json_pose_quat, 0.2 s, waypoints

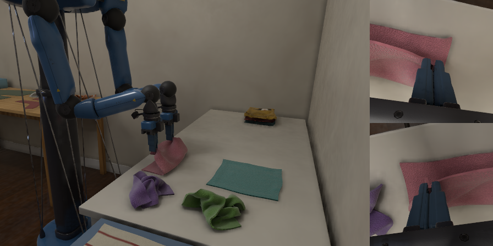R 439 -69 884, 5 0 -100, 1 100 0, 5. L 447 84 884, 5 0 -100, 1 100 0, 6. Base. Camera 905 -971 1287, -33 90 -28, 94 35 2
{"right": {"position": [0.439, -0.069, 0.884], "rotation": [0.023, 0.005, 1.000, 0.002], "gripper": 0.005}, "left": {"position": [0.447, 0.084, 0.884], "rotation": [0.024, 0.004, 1.000, 0.001], "gripper": 0.006}, "base": [0.000, 0.000, 0.000]}

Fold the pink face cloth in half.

{"right": {"position": [0.475, -0.077, 0.904], "rotation": [0.019, 0.005, 1.000, 0.002], "gripper": 0.000}, "left": {"position": [0.479, 0.085, 0.904], "rotation": [0.021, 0.003, 1.000, 0.001], "gripper": 0.007}}
